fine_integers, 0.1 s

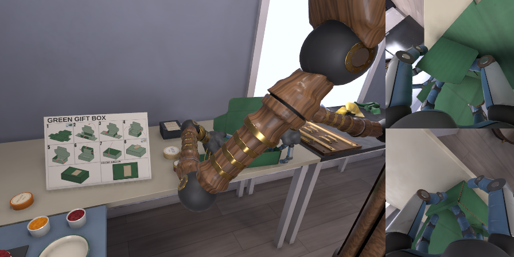R 500 -89 71, 40 -4 -92, 10 99 0, 23, tips 0 -22 179, 70 0 179, -3 20 180, -71 11 180. L 562 130 50, -5 -82 -57, 4 57 -82, 51, tips 0 41 179, 83 0 184, 0 -30 179, -100 -1 181. Base. Camera -239 662 632, 84 -32 -44, -34 -94 4
49978,-8888,7103,1408,27242,-306,2302,0,-2218,17889,7008,4,17916,-261,2044,17991,-7092,1063,18036,56176,13048,5024,-900,-27590,14398,5135,0,4114,17935,8327,3,18383,-18,-2981,17901,-10035,-119,18090,0,0,0

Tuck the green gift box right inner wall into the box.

49988,-8874,6658,1400,27247,-339,1970,0,-2186,17898,7013,15,17921,-283,1678,17837,-7201,1036,17939,56171,13018,4604,-937,-27547,14401,6335,0,5359,18235,7536,55,18451,-18,-2973,17905,-9743,-242,18140,0,6,0
